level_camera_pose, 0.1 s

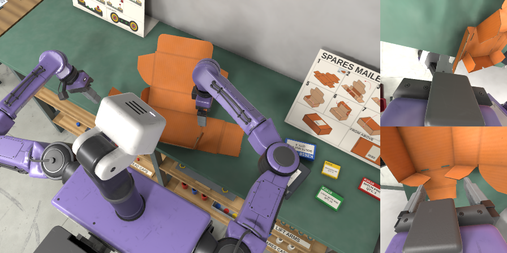R 25 1015 638, 0 100 -1, 25 1 97, 94. L -382 1044 716, 46 88 -12, 85 -47 -22, 0. Base. Camera 1131, -3 87 49, 100 3 0
R506754410500600499525501597094 L404761429546588488585453478000 B500500500

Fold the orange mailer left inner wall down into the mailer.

R506754410500600499526501597094 L405762429545588488585453478000
